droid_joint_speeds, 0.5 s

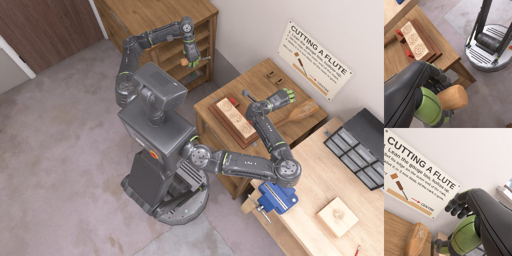R joints 118 65 -121 130 21 -75 98, 528 -295 1142, 55 -15 -82, 78 -24 57, 56, tips 15 11 124, 21 82 125, 4 82 125, -12 83 122, -28 85 109. L joints 74 46 -60 91 100 -104 -61, 449 238 1049, 1 30 -95, 32 90 29, 31, tips 3 -20 123, 21 -65 125, 4 -68 125, -12 -69 123, -27 -65 109. Torso joints 479. Base. Camera -234 -439 2278, 30 29 -91, 66 -75 -2

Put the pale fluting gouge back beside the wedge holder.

[0.00, 0.00, 0.00, 0.00, 0.00, 0.00, 0.00, 0.42, 0.000, 0.000, 0.000, 0.000, 0.000, 0.000, 0.000, 0.000, 0.000, 0.000, 0.000, 0.000, 0.000, 0.000, 0.000, 0.00, 0.00, 0.00, 0.00, 0.00, 0.00, 0.00, 0.83, 0.000, 0.000, 0.000, 0.000, 0.000, 0.000, 0.000, 0.000, 0.000, 0.000, 0.000, 0.000, 0.000, 0.000, 0.000, 0.000, -0.004, 0.016, -0.465]
